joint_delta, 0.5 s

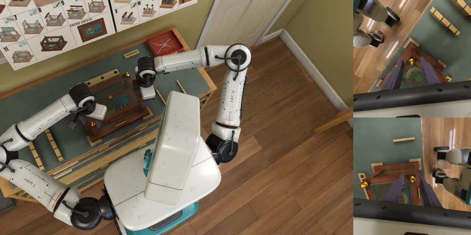R joints 130 28 -120 111 -59 71 169, 394 -108 177, 0 0 -100, -98 18 0, 46. L joints 95 36 -79 116 -80 101 -140, 377 122 177, 0 0 -100, 65 76 0, 46. Torso joints 385. Base. Camera -20 146 1237, 24 -30 -92, -45 -87 17

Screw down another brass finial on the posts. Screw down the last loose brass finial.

R546548521468542582440500 L586541499476579529453500 B500500500
